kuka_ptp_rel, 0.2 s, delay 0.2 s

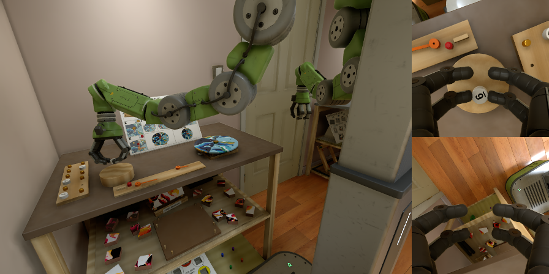R joints 37 -36 91 55 125 142 -62, 369 -415 925, 0 0 -100, -86 51 0, 30, tips 18 -23 131, 18 23 131, -18 23 131, -18 -23 131. L joints 35 24 37 46 46 -149 -92, 459 536 913, -24 12 -96, 39 92 1, 17, tips 19 17 131, 18 -17 131, -18 -18 131, -18 18 131. Torso joints 724. Base. Camera -230 537 1211, 81 -47 -34, -51 -86 -5

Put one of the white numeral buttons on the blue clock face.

L: PTP_REL {A1 -3.10, A2 -9.83, A3 11.80, A4 -2.25, A5 3.67, A6 0.08, A7 14.25}
L: GRIP(17.1)
L: SET_middle({middle_x 0.0, middle_y 0.2, middle_z -1.0})
L: SET_ring({ring_x 0.0, ring_y -0.3, ring_z -1.1})
